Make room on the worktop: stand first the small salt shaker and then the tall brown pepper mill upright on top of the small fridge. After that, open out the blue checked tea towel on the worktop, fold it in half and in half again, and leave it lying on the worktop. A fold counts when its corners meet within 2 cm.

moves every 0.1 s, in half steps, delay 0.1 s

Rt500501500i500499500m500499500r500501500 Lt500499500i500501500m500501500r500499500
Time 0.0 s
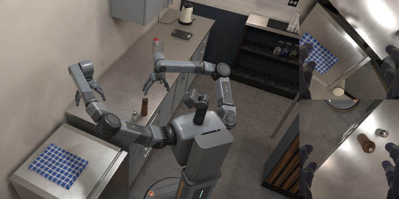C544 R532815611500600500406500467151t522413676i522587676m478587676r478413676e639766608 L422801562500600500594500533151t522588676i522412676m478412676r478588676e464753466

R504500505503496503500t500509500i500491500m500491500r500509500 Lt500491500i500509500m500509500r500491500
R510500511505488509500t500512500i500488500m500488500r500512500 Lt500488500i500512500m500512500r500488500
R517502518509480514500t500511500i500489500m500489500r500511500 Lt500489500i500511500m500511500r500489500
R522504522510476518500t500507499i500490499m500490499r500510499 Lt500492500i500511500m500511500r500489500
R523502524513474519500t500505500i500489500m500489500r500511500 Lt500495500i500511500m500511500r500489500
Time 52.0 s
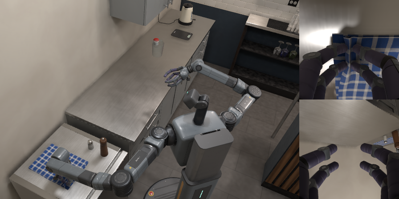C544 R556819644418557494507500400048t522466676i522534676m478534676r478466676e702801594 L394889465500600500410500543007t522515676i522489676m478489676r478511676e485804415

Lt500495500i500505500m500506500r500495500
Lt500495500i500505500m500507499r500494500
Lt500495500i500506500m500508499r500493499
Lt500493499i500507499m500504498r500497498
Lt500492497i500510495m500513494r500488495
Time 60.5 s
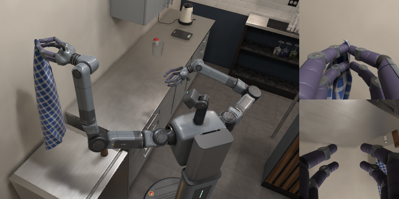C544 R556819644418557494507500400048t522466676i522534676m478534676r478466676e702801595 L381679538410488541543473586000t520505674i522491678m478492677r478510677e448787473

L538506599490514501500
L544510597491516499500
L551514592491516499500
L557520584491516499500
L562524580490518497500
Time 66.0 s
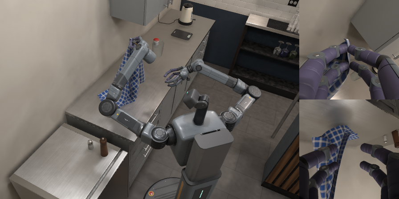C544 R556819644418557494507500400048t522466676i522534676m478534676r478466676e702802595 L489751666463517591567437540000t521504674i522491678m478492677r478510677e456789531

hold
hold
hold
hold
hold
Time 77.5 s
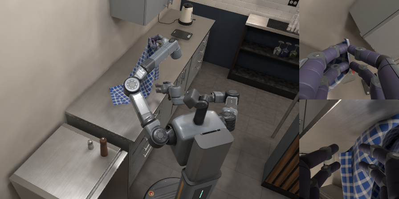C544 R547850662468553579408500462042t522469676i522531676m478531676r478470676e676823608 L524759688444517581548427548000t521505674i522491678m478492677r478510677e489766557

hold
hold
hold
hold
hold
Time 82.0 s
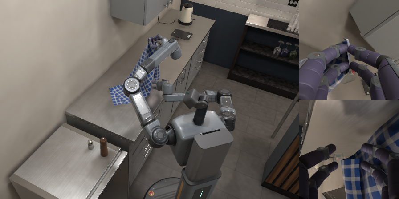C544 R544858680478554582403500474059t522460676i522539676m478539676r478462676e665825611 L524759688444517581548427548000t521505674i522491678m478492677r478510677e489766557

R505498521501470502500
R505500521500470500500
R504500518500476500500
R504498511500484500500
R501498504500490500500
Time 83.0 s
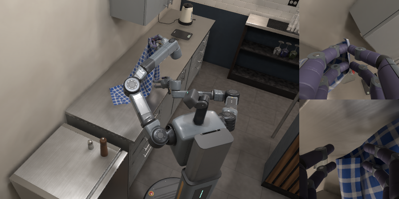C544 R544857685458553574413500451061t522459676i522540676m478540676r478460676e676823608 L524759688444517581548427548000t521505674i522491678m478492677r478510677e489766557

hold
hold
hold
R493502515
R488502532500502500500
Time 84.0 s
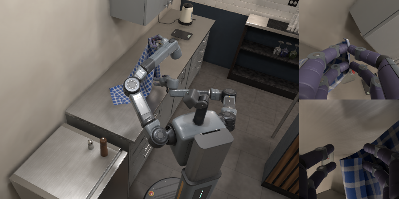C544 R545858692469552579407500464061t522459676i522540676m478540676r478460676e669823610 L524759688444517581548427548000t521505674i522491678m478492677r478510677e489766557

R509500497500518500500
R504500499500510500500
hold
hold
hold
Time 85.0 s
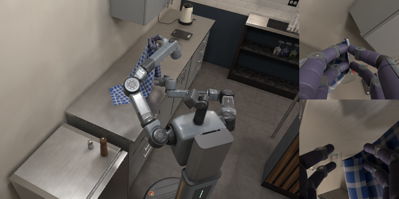C544 R547858692476553582404500472061t522459676i522540676m478540676r478460676e667824611 L524759688444517581548427548000t521505674i522491678m478492677r478510677e489766557

R498522501500502500500
R496542501500504500500
R496550501499506498500
R497542503
R498524501500502500500
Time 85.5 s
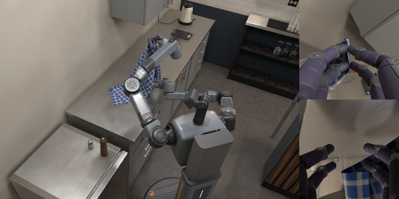C544 R546868693479553582403500475061t522459676i522540676m478540676r478460676e664828610 L524759688444517581548427548000t521505674i522491678m478492677r478510677e489766557

hold
hold
hold
hold
R500500500
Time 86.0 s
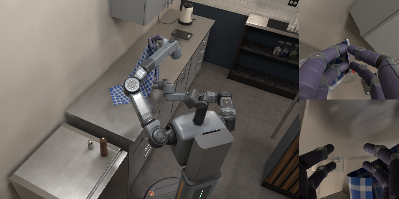C544 R546868693479553582403500475061t522459676i522540676m478540676r478460676e664829610 L524759688444517581548427548000t521505674i522491678m478492677r478510677e489766557

hold
hold
hold
R500494513504504501500
R501486521507508502500
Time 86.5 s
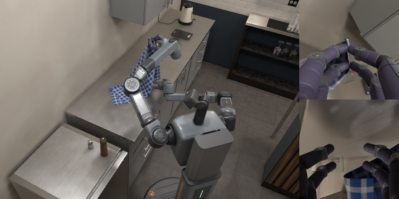C544 R546867694481551584403500477061t522459676i522540676m478540676r478460676e663829611 L524759688444517581548427548000t521505674i522491678m478492677r478510677e489766557

R499474515510508503500e487494505
R498464505511508502500e487488506
R498462501509510501500
R499466498507508502500
R500480500
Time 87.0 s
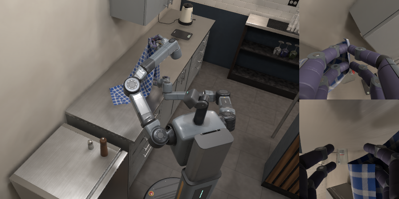C544 R546859696486545588401500484061t522459676i522540676m478540676r478460676e660827612 L524759688444517581548427548000t521505674i522491678m478492677r478510677e489766557

R500496500503502501500
hold
hold
hold
hold
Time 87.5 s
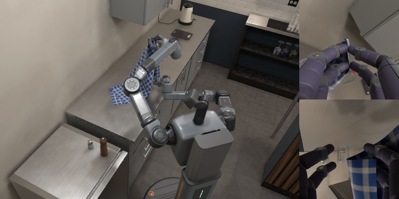C544 R546858696487544589401500485061t522459676i522540676m478540676r478460676e659827612 L524759688444517581548427548000t521505674i522491678m478492677r478510677e489766557

hold
hold
hold
hold
R496498495499506498500t500506500i500494500m500494500r500506500
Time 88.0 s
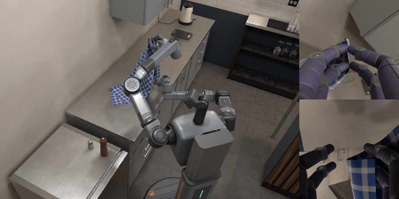C544 R546858696487544589401500485061t522459676i522540676m478540676r478460676e659827612 L524759688444517581548427548000t521505674i522491678m478492677r478510677e489766557

R491496493497514499500t500512500i500488500m500488500r500512500
R489494491497516499500t500512500i500488500m500488500r500512500
R490496491497518499500t500512500i500488500m500488500r500512500
R490496491498518501500t500504499i500495499m500495499r500505499
R488496489498516501500t500513495i500482494m500482494r500518494
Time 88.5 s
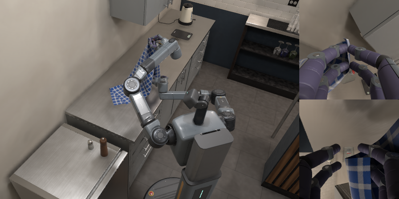C544 R544857694500546589400500500031t522475676i522526676m478526676r478474676e649828613 L524759688444517581548427548000t521505674i522491678m478492677r478510677e489766557

R490496491497516499500t500502499i500497499m500497499r500503499
R490496491497514499500t500511497i500486496m500486496r500514496
R494498494498510501500t500496503i500505503m500505503r500494503
R499500498500504500500t500504500i500493499m500493499r500507499
Rt500494502i500508503m500508503r500492503
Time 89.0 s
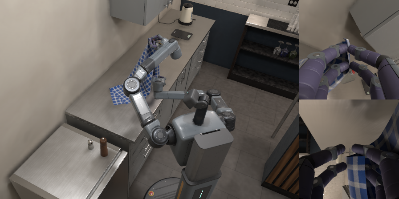C544 R543857692509547588401501510014t522482675i522515674m478515674r478484674e642829613 L524759688444517581548427548000t521505674i522491678m478492677r478510677e489766557

Rt500496501
hold
hold
hold
hold
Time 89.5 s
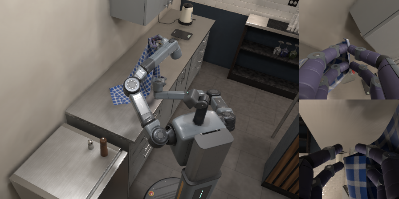C544 R543857692509547588400501510025t522477676i522522676m478522676r478478676e642829613 L524759688444517581548427548000t521505674i522491678m478492677r478510677e489766557

hold
hold
hold
hold
hold
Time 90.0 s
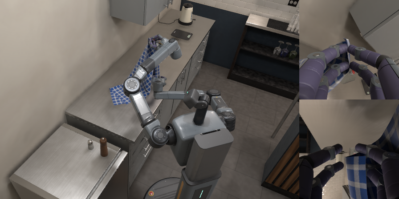C544 R543857692509547588400501510026t522477676i522522676m478522676r478478676e642829613 L524759688444517581548427548000t521505674i522491678m478492677r478510677e489766557

hold
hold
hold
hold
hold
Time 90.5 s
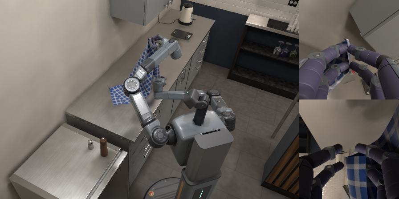C544 R543857692509547588400501510026t522477676i522522676m478522676r478478676e642829613 L524759688444517581548427548000t521505674i522491678m478492677r478510677e489766557

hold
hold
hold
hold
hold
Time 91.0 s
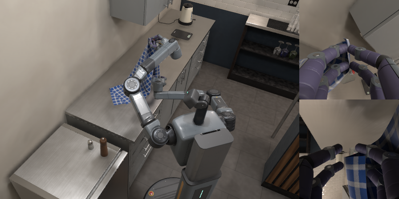C544 R543857692509547588400501510026t522477676i522522676m478522676r478478676e642829613 L524759688444517581548427548000t521505674i522491678m478492677r478510677e489766557

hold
Rt500504500i500496500m500496500r500504500
hold
Rt500504500i500496500m500496500r500504500
Rt500504500i500496500m500496500r500504500
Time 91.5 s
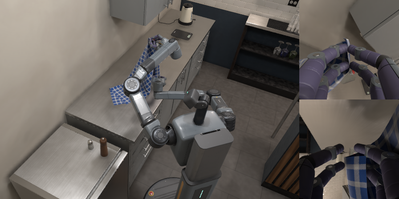C544 R543857692509547588400501510018t522481676i522519676m478519676r478481676e642829613 L524759688444517581548427548000t521505674i522491678m478492677r478510677e489766557

Rt500504500i500496500m500496500r500504500
Rt500504500i500496500m500496500r500504500
Rt500504500i500496500m500496500r500504500
Rt500504500i500496500m500496500r500504500
Rt500504500i500496500m500496500r500504500
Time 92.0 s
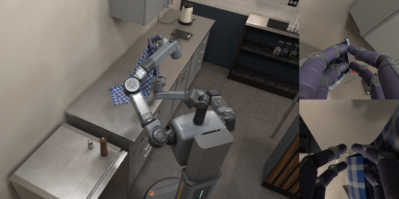C544 R543857692509547588400501510006t522488676i522513676m478513676r478487676e642829613 L524759688444517581548427548000t521505674i522491678m478492677r478510677e489766557

Rt500504500i500496500m500496500r500504500
Rt500504500i500496500m500496500r500504500
Rt500504500i500495500m500495500r500504500
Rt500504500i500495500m500495500r500505500
Rt500505500i500495500m500494500r500506500
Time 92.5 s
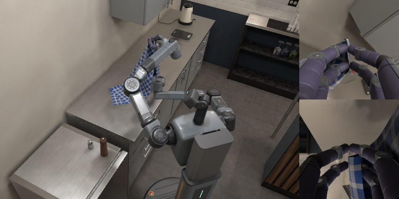C544 R543857692509547588400501510000t522493676i522509677m478510677r478490677e642829613 L524759688444517581548427548000t521505674i522491678m478492677r478510677e489766557

Rt500506499i500493499m500493499r500507499
Rt500502499i500496498m500495498r500505498
Rt500509495i500485493m500485493r500515493
Rt500519490i500472485m500471485r500529485
Rt500528484i500460475m500459474r500541474
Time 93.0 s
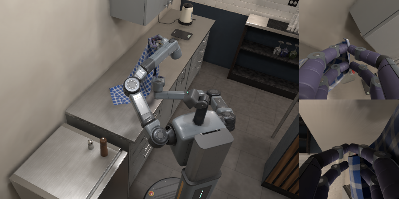C544 R543857692509547588400501510000t522494676i522508677m478509678r478490678e642829613 L524759688444517581548427548000t521505674i522491678m478492677r478510677e489766557

Rt500530482i500457472m500456471r500544471
Rm500456470r500545470
hold
Ri500458472
hold
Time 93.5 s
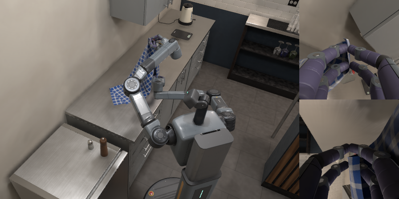C544 R543857692509547588400501510000t522495676i522507677m478509677r478491677e642829613 L524759688444517581548427548000t521505674i522491678m478492677r478510677e489766557

hold
hold
hold
hold
hold
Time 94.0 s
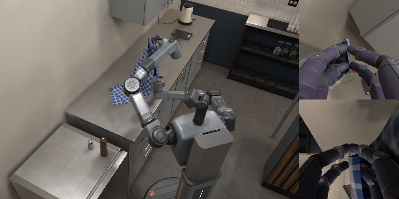C544 R543857692509547588400501510000t522495676i522507676m478509677r478491677e642829613 L524759688444517581548427548000t521505674i522491678m478492677r478510677e489766557

hold
hold
hold
hold
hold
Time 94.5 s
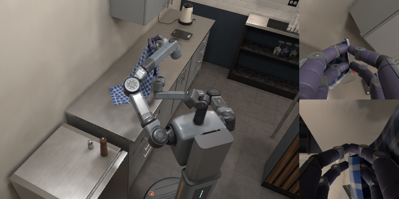C544 R543857692509547588400501510000t522495676i522507677m478509677r478491677e642829613 L524759688444517581548427548000t521505674i522491678m478492677r478510677e489766557

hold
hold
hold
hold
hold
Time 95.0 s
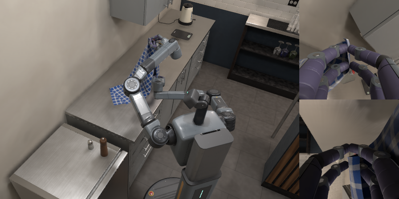C544 R543857692509547588400501510000t522495676i522507677m478509677r478491677e642829613 L524759688444517581548427548000t521505674i522491678m478492677r478510677e489766557

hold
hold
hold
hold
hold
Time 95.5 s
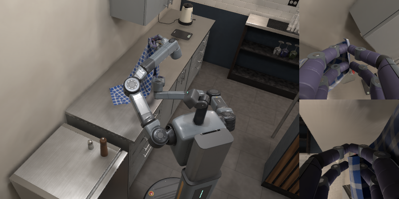C544 R543857692509547588400501510000t522495676i522507676m478509677r478491677e642829613 L524759688444517581548427548000t521505674i522491678m478492677r478510677e489766557

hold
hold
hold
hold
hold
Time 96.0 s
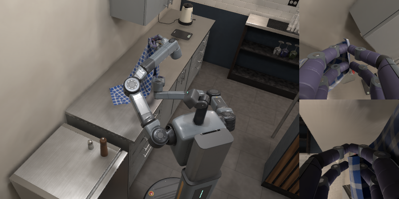C544 R543857692509547588400501510000t522495676i522507677m478509677r478491677e642829613 L524759688444517581548427548000t521505674i522491678m478492677r478510677e489766557

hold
R499496498500498500500 L497498497
R491476493498492501500 L480488484499500503500
R483452487499486503500 L459476468497498503500
R475430481497480503500e520470508 L440462449496498506500
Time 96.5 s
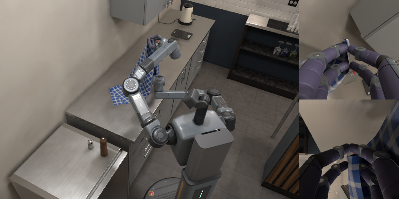C544 R541852691503548588400500504000t522495676i522507676m478509677r478491677e644827613 L519757685443517581549428549000t521505674i522491678m478492677r478510677e486766554

R469416477497474503500e520462510 L428456438494498508500
R466408476497472503500 L422454438493498509500
R466412476495472504500 L422454440493498509500
R467412478495472504500 L422456440493496509500
R467412478495472504500 L422456440493496509500
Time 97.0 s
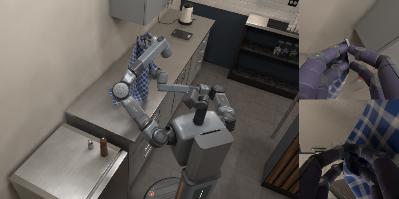C544 R531828684480551584402496479000t522495676i522507677m478509677r478491677e648818615 L498744668441517579554436554000t521505674i522491678m478492677r478510677e471763539

R467410473495472504500r500544471e512462504 L422454438494496508500
R470410468497472503500 L423454438494498508500
R474410456497472503500 L426456439493498509500e466498440
R479412444495474504500 L427458441494496508500e472498442
R484414436495476504500 L430460446494496508500
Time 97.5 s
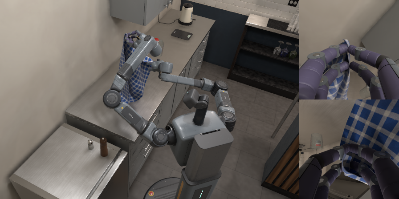C544 R522804673458553574411492455000t522495676i522507677m478509677r478491677e650809616 L477732651438516576557443559000t521505674i522491678m478492677r478510677e461763522

R489420430497476503500 L436462450494498508500
R490424429497478503500 L439462451494498508500
R492422429497478503500 L439464451494496508500
R492422427496478501500 L439464451496496508500
R491422425496478501500 L439464451496498508500
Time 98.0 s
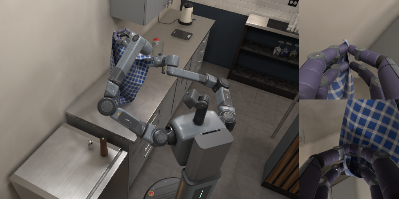C544 R519782653442553561423488437000t522495676i522507677m478509677r478491677e651801616 L460722638435515574560451563000t521505674i522491678m478492677r478510677e455766510

R489422425497478503500e489468499 L439464451494498508500
R489422425497476503500e491466499 L437466452494498506500
R490424427495478504500e487466498 L439466453496498506500
R488426428495478504500 L444468454496498508500
R483432427496480501500 L447476457496498508500
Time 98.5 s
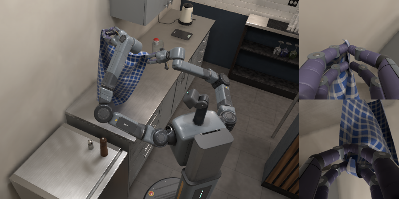C544 R515761632429553546438484423000t522495676i522507677m478509677r478491677e647792616 L443713625433514572562458566000t521505674i522491678m478492677r478510677e452769501

R481438426498482501500 L450480460496498506500
R479444427499484503500 L453488463496498506500e494508470
R478450429497484503500 L457492466498498505500
R476452430497484503500 L462496469498498505500
R476454430499486503500 L464498470498498505500
